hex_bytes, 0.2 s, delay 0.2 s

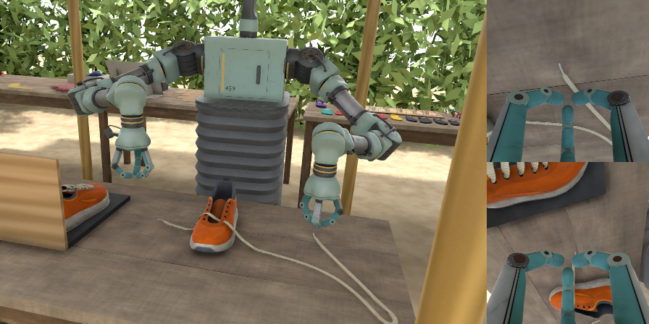R -290 412 1053, 0 100 0, 85 0 53, 14, tips 0 -15 133, 13 8 133, -13 7 133. L 223 492 953, 0 100 0, 99 0 16, 14, tips 0 15 133, 13 -8 133, -12 -7 132. Base. Camera 535, 1 32 95, 100 -5 0

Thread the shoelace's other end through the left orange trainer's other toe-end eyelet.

800800800800800800E6480080080080080080080080080080C8158CB8008087A9E6D800800800800800800800800800800800800
